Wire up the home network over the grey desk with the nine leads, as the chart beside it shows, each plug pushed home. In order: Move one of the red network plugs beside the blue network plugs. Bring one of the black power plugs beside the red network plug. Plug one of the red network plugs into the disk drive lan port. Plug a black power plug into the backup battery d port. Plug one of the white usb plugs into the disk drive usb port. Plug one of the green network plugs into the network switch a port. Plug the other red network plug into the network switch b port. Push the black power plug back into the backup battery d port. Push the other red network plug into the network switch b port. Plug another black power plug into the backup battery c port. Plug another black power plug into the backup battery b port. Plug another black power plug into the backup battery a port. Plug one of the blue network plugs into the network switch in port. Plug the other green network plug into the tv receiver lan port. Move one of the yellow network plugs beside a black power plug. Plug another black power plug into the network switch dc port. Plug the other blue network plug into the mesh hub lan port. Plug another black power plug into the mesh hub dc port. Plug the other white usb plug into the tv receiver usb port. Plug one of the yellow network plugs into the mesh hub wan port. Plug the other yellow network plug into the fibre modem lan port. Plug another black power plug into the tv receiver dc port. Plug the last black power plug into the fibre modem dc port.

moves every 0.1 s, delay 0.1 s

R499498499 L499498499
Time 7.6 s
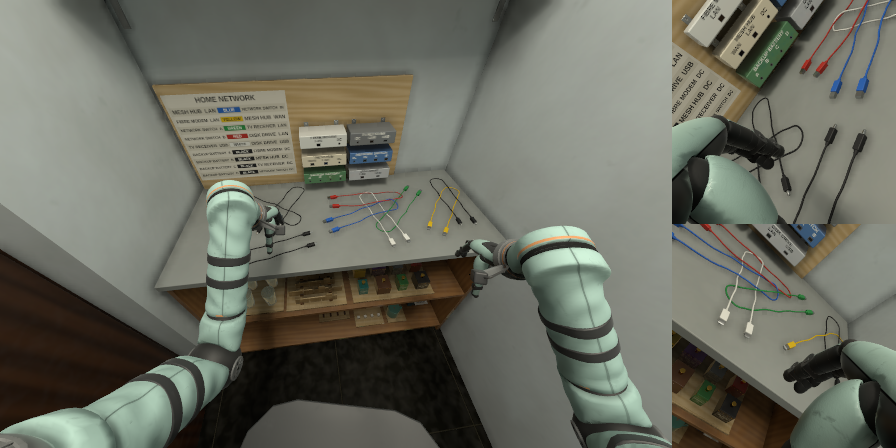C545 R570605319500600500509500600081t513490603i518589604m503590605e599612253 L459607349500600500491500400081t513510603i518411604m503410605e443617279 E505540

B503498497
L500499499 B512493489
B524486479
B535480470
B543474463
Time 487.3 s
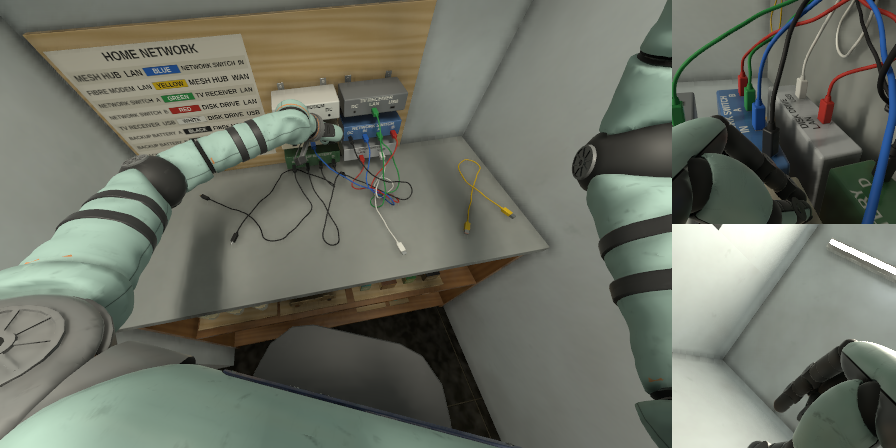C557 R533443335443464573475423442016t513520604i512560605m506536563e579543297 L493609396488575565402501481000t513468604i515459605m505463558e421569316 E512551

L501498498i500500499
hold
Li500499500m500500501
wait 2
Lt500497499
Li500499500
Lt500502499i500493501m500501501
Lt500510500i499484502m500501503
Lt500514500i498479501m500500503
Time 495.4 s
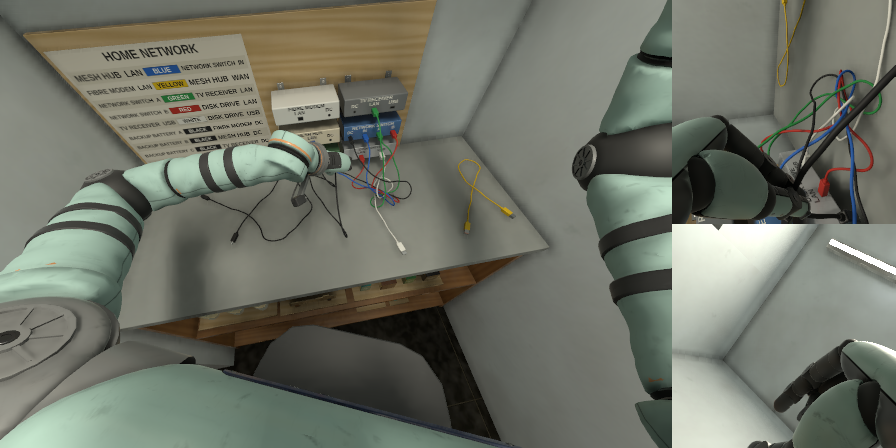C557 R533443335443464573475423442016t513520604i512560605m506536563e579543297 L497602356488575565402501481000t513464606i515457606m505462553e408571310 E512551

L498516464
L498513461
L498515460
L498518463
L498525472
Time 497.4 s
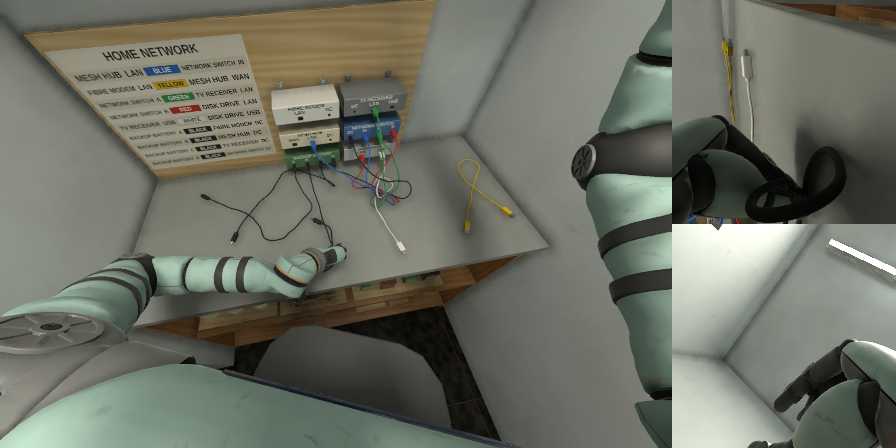C557 R533443335443463573475423442016t513520604i512560605m506536563e579543297 L494643323489573568402502481000t512464605i515457606m505462553e403601287 E512551

L500500500
L500499500
L500498500
L500498500
L500498500t501487495i501512495
L500497500t501498499i500502499m500500502
Lt501511499i499489500m500501506
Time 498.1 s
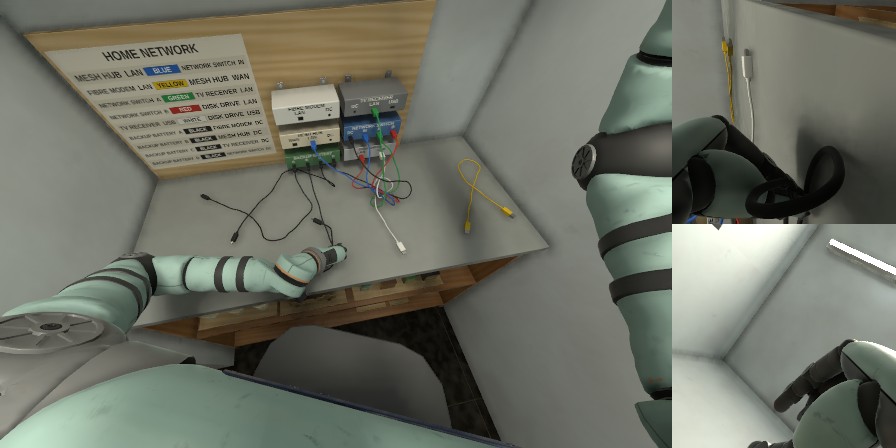C557 R533443335443464573475423442016t513520604i512560605m506536563e579543297 L494642323489573567402502481000t512464605i514457605m505462553e403601287 E512551

L500497499t501516499i499484500m500502507
L500495499t501517499i499483500
L500491500t500510500i499491500m500501503
L499485503t500504500m500500502
L499478506
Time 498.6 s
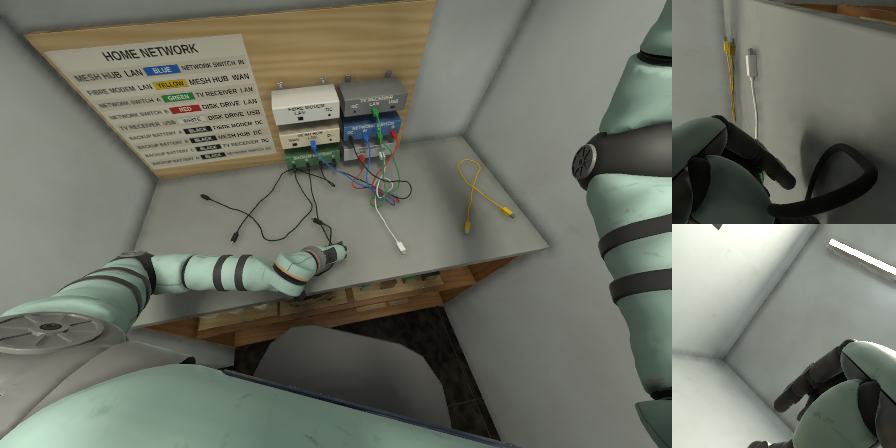C557 R533443335443464573475423442016t513520604i512560605m506536563e579543297 L494640323489573567402502481015t513480605i513441605m505464560e403600288 E512551

L499476507m500499501
L499479506m500499501
L499486504
L500493501
hold
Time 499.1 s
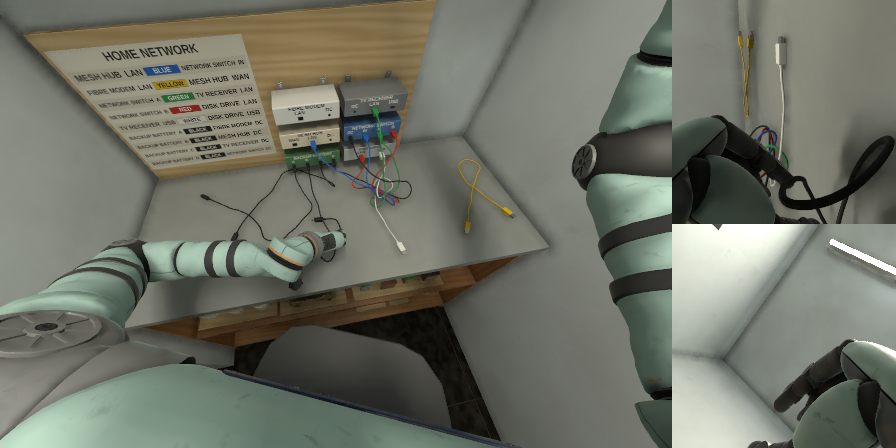C557 R533443335443464573475423442016t513520604i512560605m506536563e579543297 L493630327489573567402502481017t513481605i513440605m505464562e402595291 E512551

L500498499
hold
hold
hold
hold
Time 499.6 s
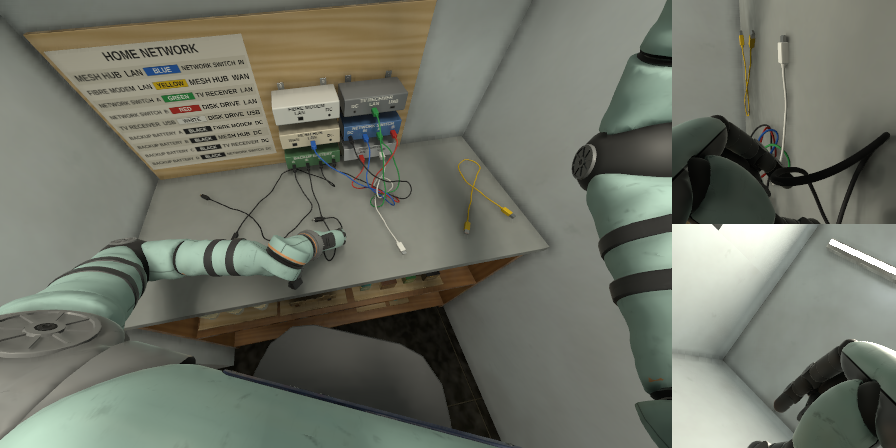C557 R533443335443464573475423442016t513520604i512560605m506536563e579543297 L493630327489573567402502481017t513481605i513440605m505464562e402595292 E512551

L500498499496497500500t500502500i500498500
L500496500492494499500t500507500i500493500e504497506
L500494500489492497500t500510500i500490500
L499493500487490496500
L498493500486489496500i500496500
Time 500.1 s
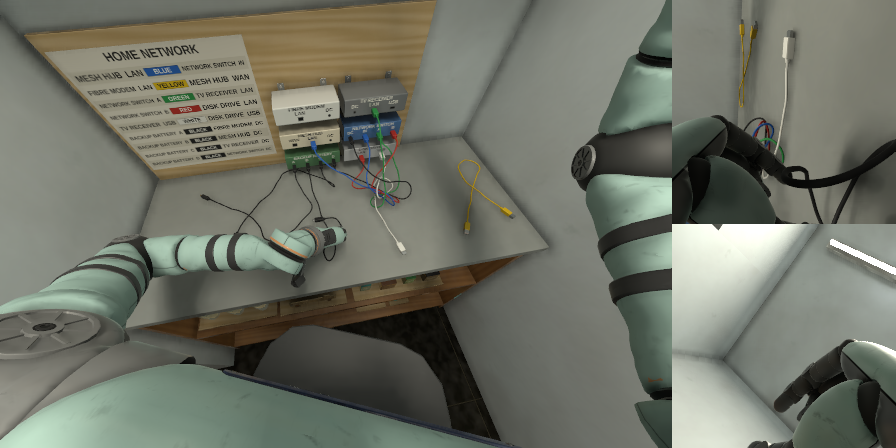C557 R533443335443463573475423442016t513520604i512560605m506536563e579543297 L493629327485580558404502473026t513487605i513434605m505463562e403595293 E512551

L499492500485489495500
L499492500485489494500
L498493500486489494500
L498493500487489494500
L498493500487489493500
